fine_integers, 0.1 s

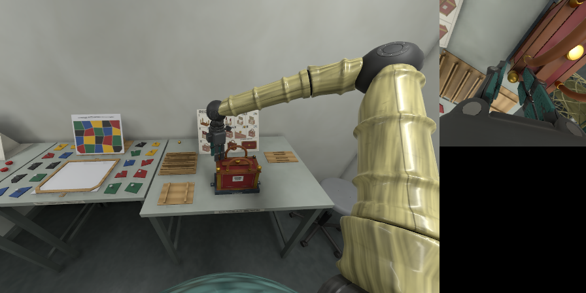R 686 -160 178, 0 0 -100, -99 -15 0, 34. Base. Camera 134 -23 649, 78 -21 -59, -26 -97 0
68609,-15952,17832,-23843,20433,-74,3430,0,0,0

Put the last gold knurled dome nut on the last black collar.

68625,-15987,18307,-23822,20462,-51,3432,13,14,0
